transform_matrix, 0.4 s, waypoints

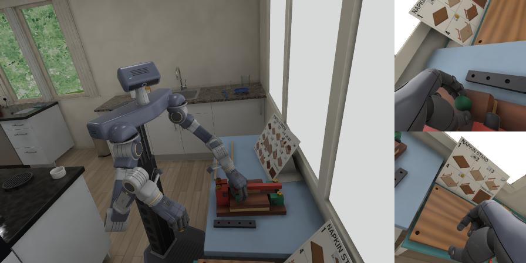R 414 -359 242, 0 0 -100, 99 17 0, 18, tips 15 24 125, 16 69 125, 7 44 74, -10 40 66, -22 39 59. L 503 3 95, 0 -1 -100, -92 38 0, 26, tips 15 -29 124, 24 -70 126, 6 -72 126, -10 -40 66, -21 -39 60. Base. Camera 820 -789 887, -48 76 -43, 87 47 -13
right matrix: -0.172 0.985 -0.001 0.414 0.985 0.172 -0.003 -0.359 -0.002 -0.002 -1.000 0.242; gripper: 0.018; thumb: 0.015 0.024 0.125; index: 0.016 0.069 0.125; middle: 0.007 0.044 0.074; ring: -0.010 0.040 0.066; little: -0.022 0.039 0.059
left matrix: -0.381 -0.924 -0.001 0.503 -0.924 0.381 -0.009 0.003 0.009 -0.002 -1.000 0.095; gripper: 0.026; thumb: 0.015 -0.029 0.124; index: 0.024 -0.070 0.126; middle: 0.006 -0.072 0.126; ring: -0.010 -0.040 0.066; little: -0.021 -0.039 0.060
base: 0.000 0.000 0.000

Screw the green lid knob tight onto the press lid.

right matrix: -0.172 0.985 0.000 0.414 0.985 0.172 -0.003 -0.360 -0.003 -0.001 -1.000 0.242; thumb: 0.015 0.023 0.125; little: -0.021 0.039 0.059
left matrix: -0.515 -0.857 -0.004 0.504 -0.857 0.515 0.005 0.004 -0.002 0.006 -1.000 0.094; gripper: 0.022; thumb: 0.015 -0.034 0.124; index: 0.024 -0.072 0.125; middle: 0.006 -0.071 0.125; ring: -0.010 -0.040 0.067
